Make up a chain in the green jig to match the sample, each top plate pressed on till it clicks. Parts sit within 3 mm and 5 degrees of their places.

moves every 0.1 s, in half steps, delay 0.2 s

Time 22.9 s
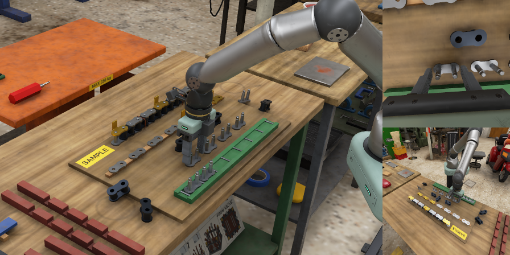C532 R513718566500600500556500583053e579605536

hold
R502498501
R502482499
R507460498
R530446490
R555446482
R571470476
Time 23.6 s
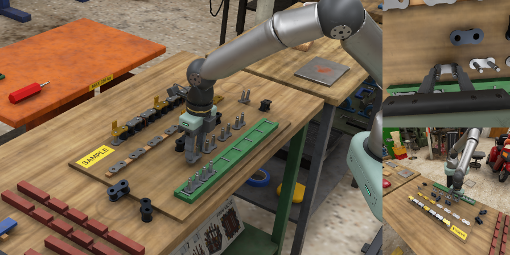C532 R514714566500600500556500583041e581602537

R571502476e546470486
R546526484e518494486
R521534493
R506526500
hold
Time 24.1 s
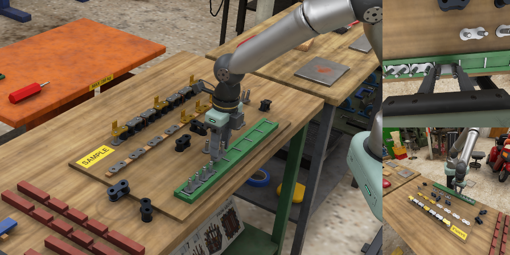C532 R530710561499600500556501583041e593592534

hold
hold
R500502500
R498508499
R498512499
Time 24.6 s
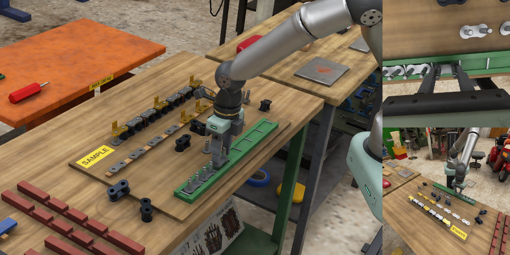C532 R531713561500600500556500583041e592593534

R500514500
hold
hold
hold
R500504500500500500510
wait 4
